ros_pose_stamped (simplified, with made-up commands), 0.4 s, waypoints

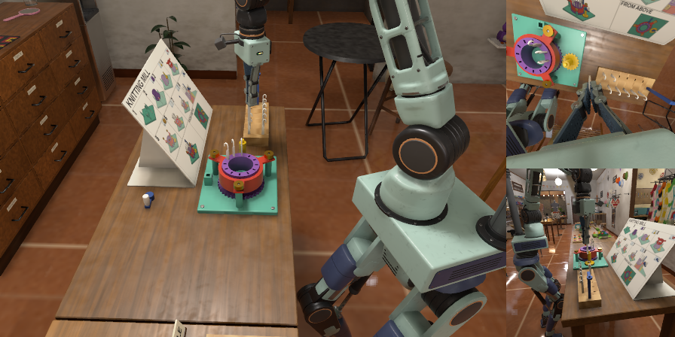R 243 -460 1046, 0 -1 -100, 14 -99 1, 2. Base. Camera 532 463 1573, -24 -74 -63, -95 30 0
pose: {position: {x: 0.2429, y: -0.4597, z: 1.0458}, orientation: {x: 0.998, y: 0.070, z: 0.000, w: 0.005}}
gripper: {position: 0.0024}
base: {forward: 0.0000, left: 0.0000, turn_left: 0.000}

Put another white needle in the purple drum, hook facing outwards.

pose: {position: {x: 0.2788, y: -0.3518, z: 1.0512}, orientation: {x: 0.950, y: 0.312, z: -0.001, w: 0.000}}
gripper: {position: 0.0000}
